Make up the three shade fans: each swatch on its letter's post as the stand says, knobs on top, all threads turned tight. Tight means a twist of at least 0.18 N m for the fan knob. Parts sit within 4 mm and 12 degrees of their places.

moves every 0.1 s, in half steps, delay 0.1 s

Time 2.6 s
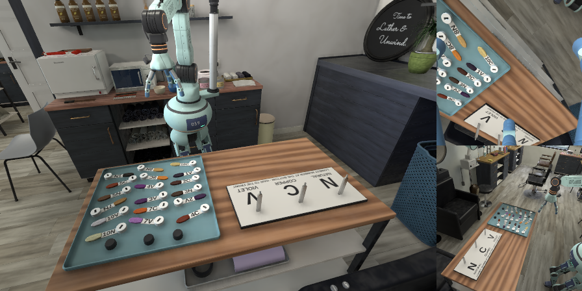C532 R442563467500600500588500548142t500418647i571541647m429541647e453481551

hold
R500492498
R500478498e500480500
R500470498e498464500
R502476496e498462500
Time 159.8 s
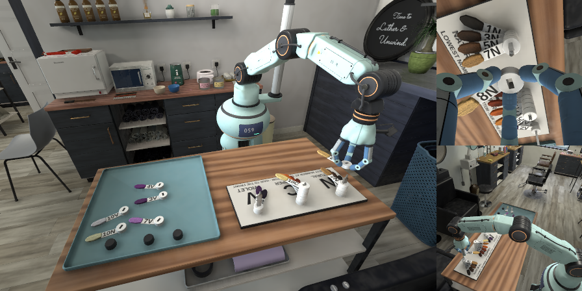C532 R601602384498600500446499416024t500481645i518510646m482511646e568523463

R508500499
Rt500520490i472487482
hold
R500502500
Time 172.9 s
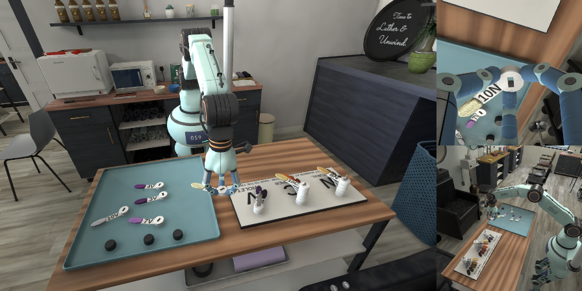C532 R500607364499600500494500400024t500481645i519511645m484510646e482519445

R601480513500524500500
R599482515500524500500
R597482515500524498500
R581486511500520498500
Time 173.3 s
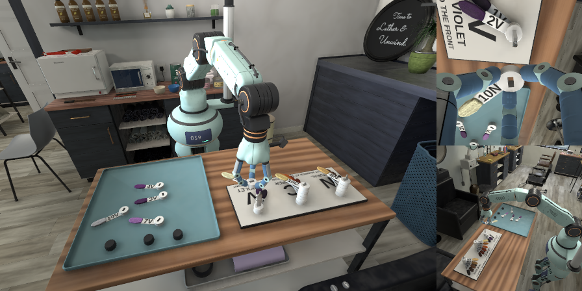C532 R522602367499600500475499403024t500481645i519511645m484510646e492522447

R562488507500516500500
R538492504500510500500
R516496502
R504500500
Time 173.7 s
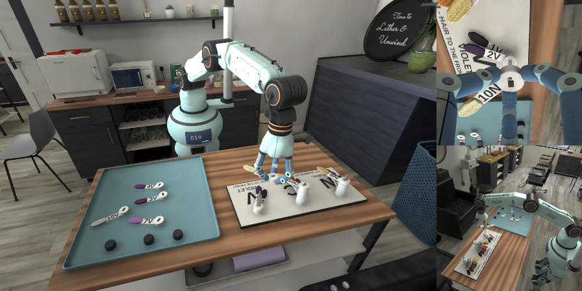C532 R536600369499600500464499407024t500481645i519511645m484510646e499528447

hold
R500500500
B500501500
B500504500
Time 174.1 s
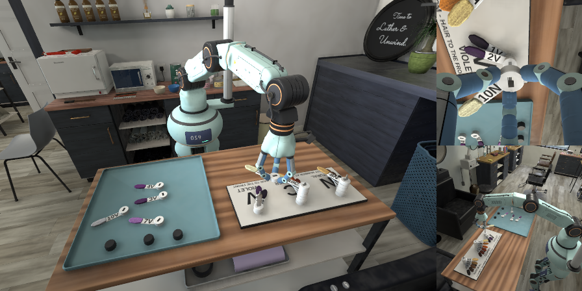C532 R537600369499600500464500407024t500481645i519511645m484510646e500528447

B500509500
B500514500
B501518500
B501521500
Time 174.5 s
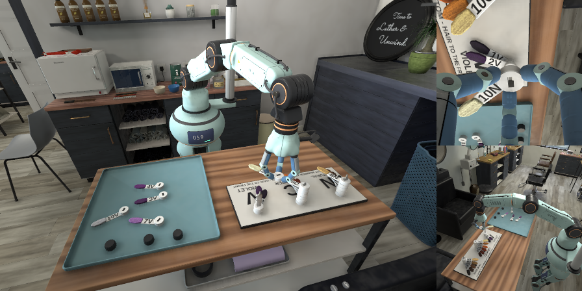C532 R541599370499600500464500407024t500481645i519511645m484510646e503528447

B501524500
B500528500
B500531500
B501534500
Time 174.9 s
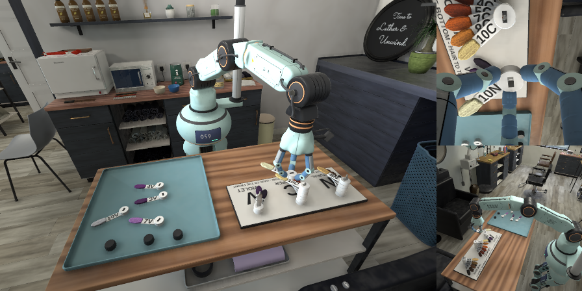C532 R552599372499600500464500407024t500481645i519511645m484510646e513528449

B501535500
B501536500
B501537500
B501538501
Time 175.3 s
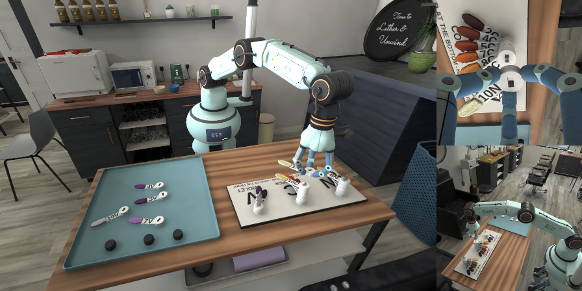C532 R567599375499600500464500407024t500481645i519511645m484510646e528528452

B501538501
B501537500
R498500500 B500536500
B500533500
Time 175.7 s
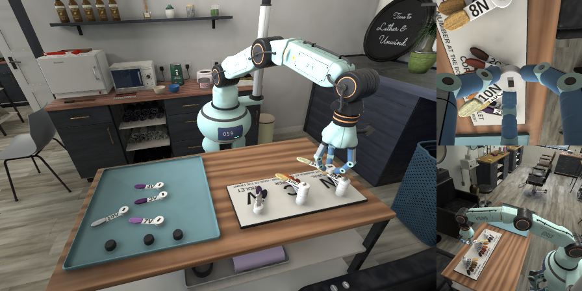C532 R584600378499600500464500407024t500481645i519511645m484510646e544528455

B501531500
B501528500
B501525500
B500521500
